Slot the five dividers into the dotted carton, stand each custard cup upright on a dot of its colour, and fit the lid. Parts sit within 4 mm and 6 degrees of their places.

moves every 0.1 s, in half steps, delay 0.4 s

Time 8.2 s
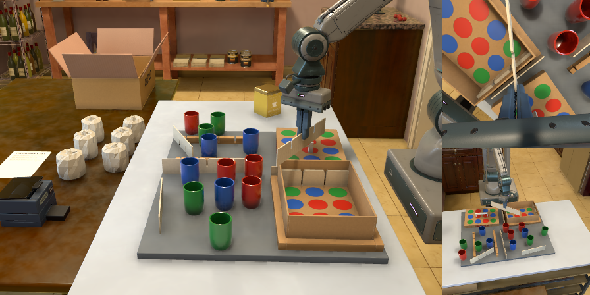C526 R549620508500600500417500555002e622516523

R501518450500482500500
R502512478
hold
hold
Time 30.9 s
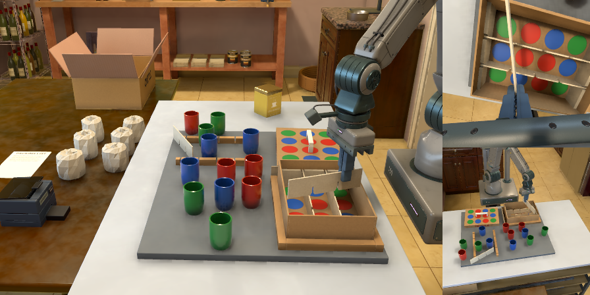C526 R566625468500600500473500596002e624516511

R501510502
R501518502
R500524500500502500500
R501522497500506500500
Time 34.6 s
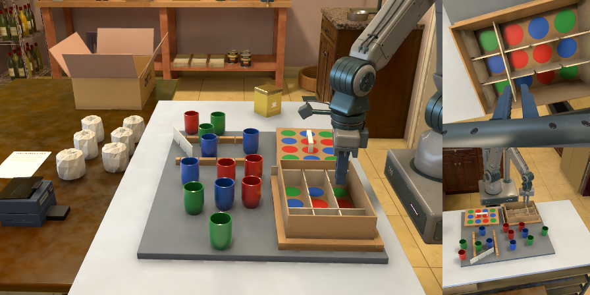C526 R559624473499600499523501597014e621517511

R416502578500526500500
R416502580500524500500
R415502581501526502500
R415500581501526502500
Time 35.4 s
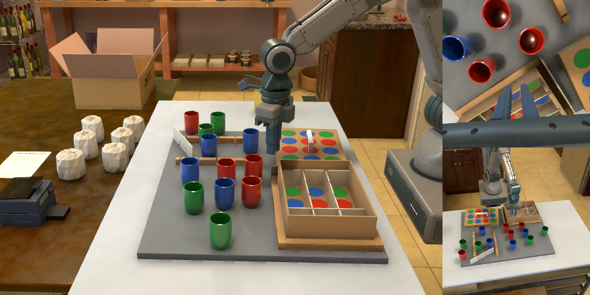C526 R525624506499600499557501582014e601525516

R415500581503524501500
R415502581501526502500
R414502579500526500500
R414502579500526500500
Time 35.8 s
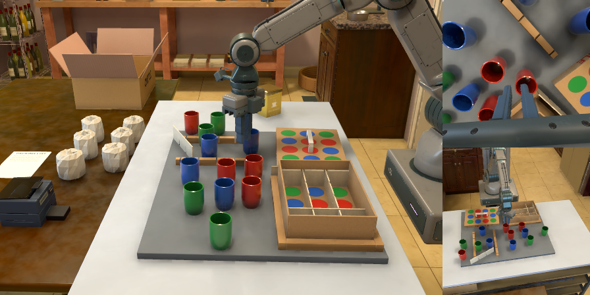C526 R510624520500600499569501572014e591531519

R416502578500524500500
R418500578501524502500
R431500563501520502500
R451500544501514502500
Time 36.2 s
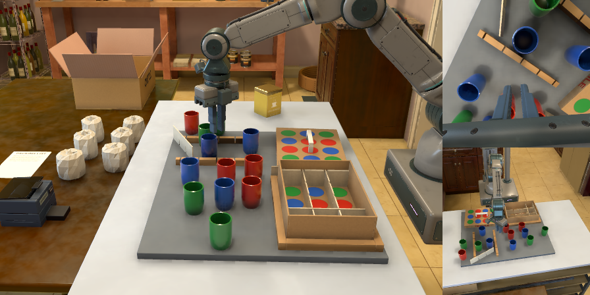C526 R493624537499600499581501559014e577543526

R473500524501508502500
R489498509
R496498502
hold
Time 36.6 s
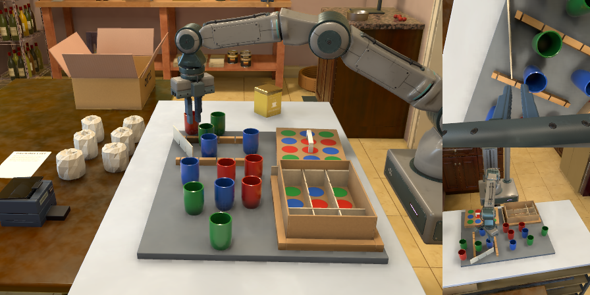C526 R476625553500600499590500544014e561567536

hold
R499514503
R496532506
R495560509
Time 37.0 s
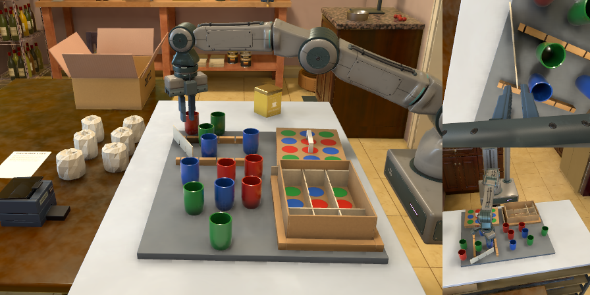C526 R474624555499600500591501541014e560571537

R496580510
R499582507
R499570503
R500550500
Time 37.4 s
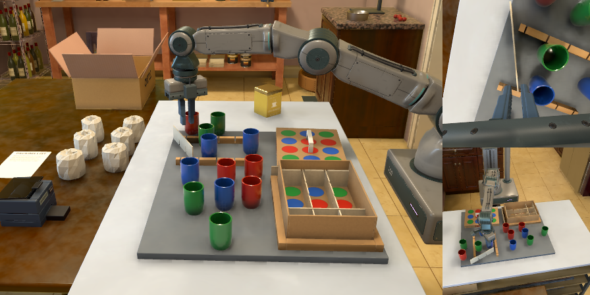C526 R473628556499600500591501541014e560572537

R500534500
R500514500
hold
hold
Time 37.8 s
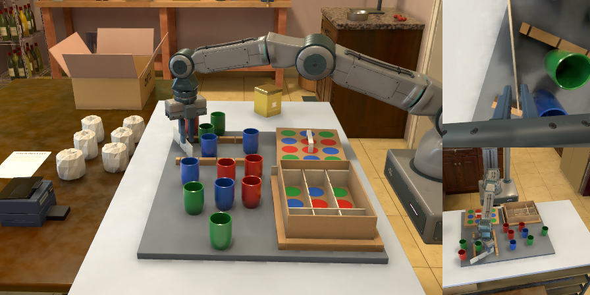C526 R473645557499600500591501541014e558576537

R500500500
R500500500500502500500
R500500500500502500497
hold
R500500500500500500497
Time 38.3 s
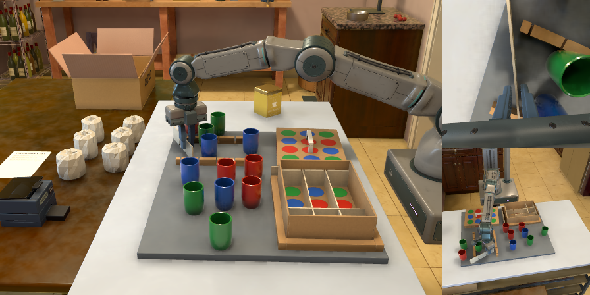C526 R472647557499600500591501541014e558576537

hold
R500500500500500500497
hold
R500490500
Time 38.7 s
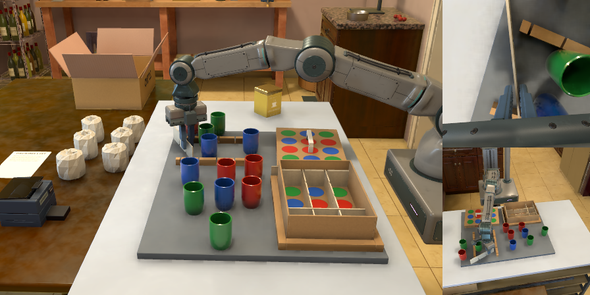C526 R472647557499600500591501541005e558576537

R500474500500498500500
R500448500
R500422500
R508404494
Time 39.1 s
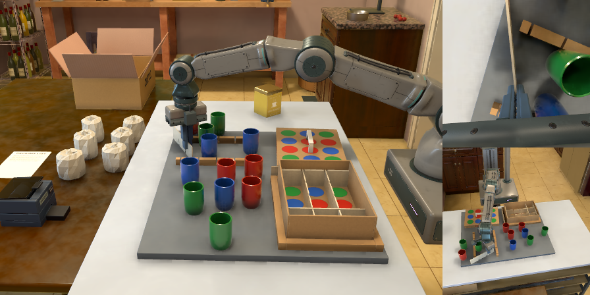C526 R472647557499600500591501541001e558576537

R521398487500498500500
R538418471500492500500
R559456454500486500500
R572486440500482500500
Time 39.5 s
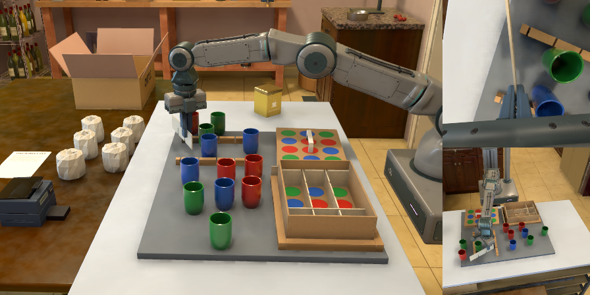C526 R472635557499600500591501541001e559574538

R584496430500480500500
R587498427499478498500
R590500426499478498500
R590502426499478498500
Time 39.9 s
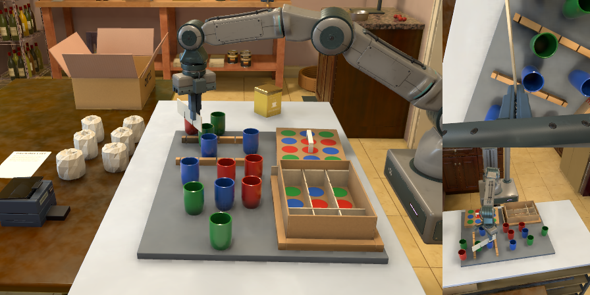C526 R481622550499600500588501547001e566558533

R590500426500478500500
R590500426502478499500
R590500426501478497500
R590500426499478498500
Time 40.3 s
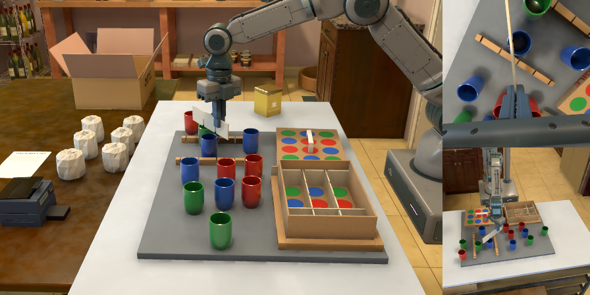C526 R501622533499600499579501562001e585536524

R588500426499480498500
R588500426500480500500
R588500424500478500500
R588500426499478498500
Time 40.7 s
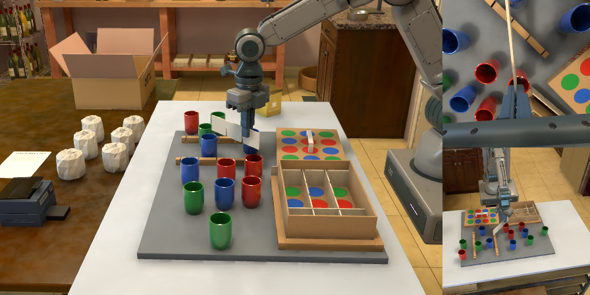C526 R517622519499600500570501572001e595528520

R588500426499478498500
R588500426499478498500
R588500424500478500500
R588500426500478500500
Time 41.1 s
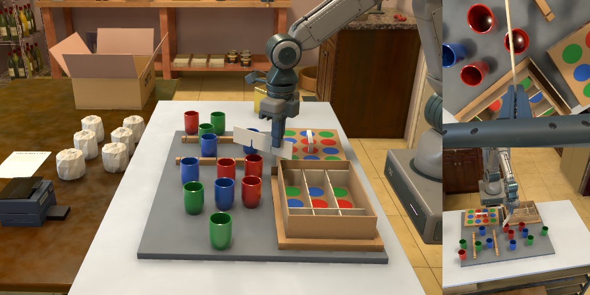C526 R537622502499600500556501583001e612519516

R584508430500480500500
R576514438499482498500
R555518455499486498500
R534516473499490498500
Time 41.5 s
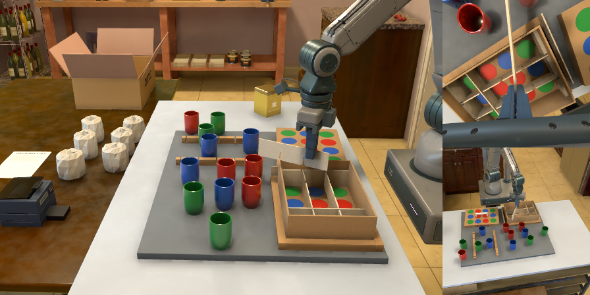C526 R554622486499600500543501590001e624516515

R514510488
hold
hold
hold
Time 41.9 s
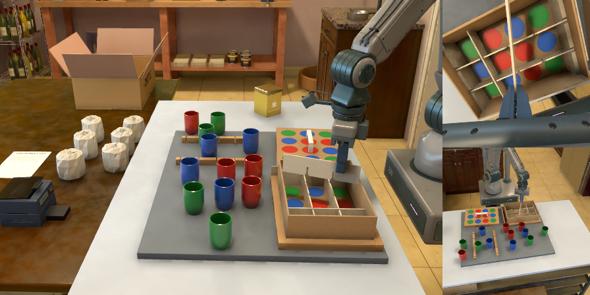C526 R566625477499600500534501594001e628515514

R500508500
R500516500
R501522502500498500500
R500522504500494500500
R501520508500480500500
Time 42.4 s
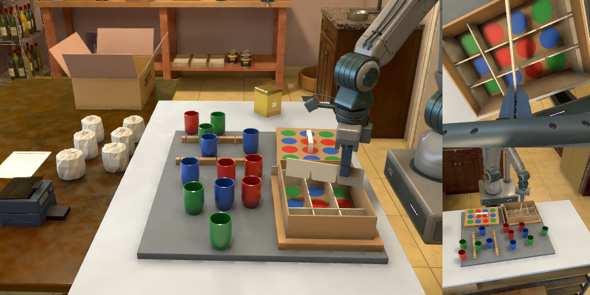C526 R567626476500600499533501595001e627515513

R503518512500468500500
R504516514501462502500
R502516514501464502500
R502516510500476500500
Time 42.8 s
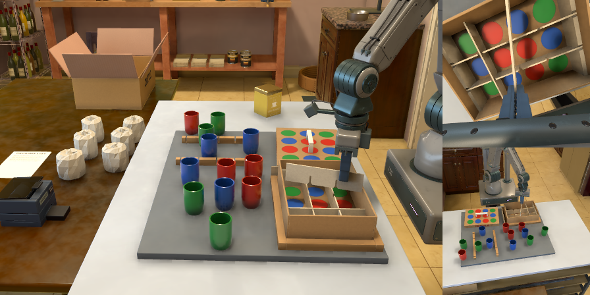C526 R567630476500600499530501595001e625516512

R500518504
R500520500
R500524500
R500528500
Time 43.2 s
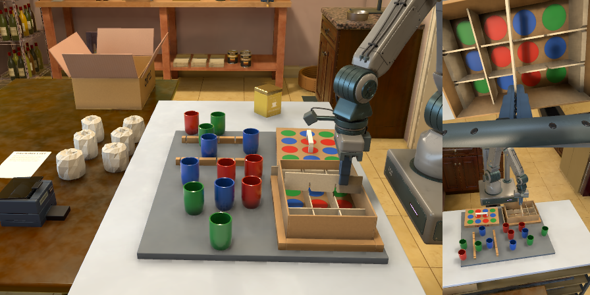C526 R567633479499600500508500600001e624516513

R500532500
R500534500
R500534500
R500530500
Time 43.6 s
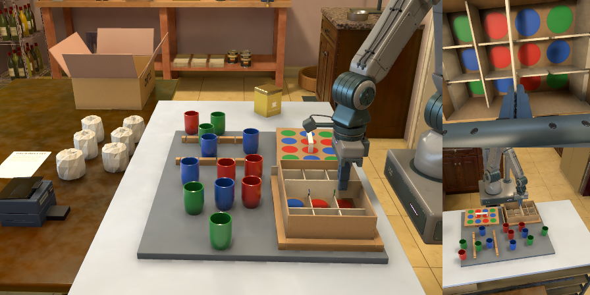C526 R567638479499600500503500600001e620517511

R500526500
R500516500
hold
hold
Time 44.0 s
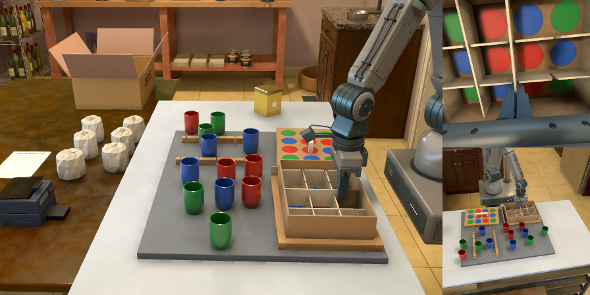C526 R567644479499600500503500600001e617519510

R500506500500500500512
hold
hold
hold
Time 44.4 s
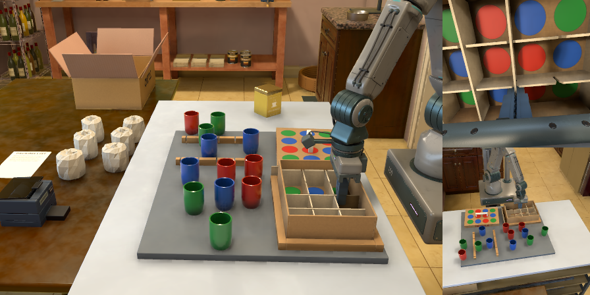C526 R567647479499600499503501600001e614519509

R501490502
R500476500
R500452500
R500430500
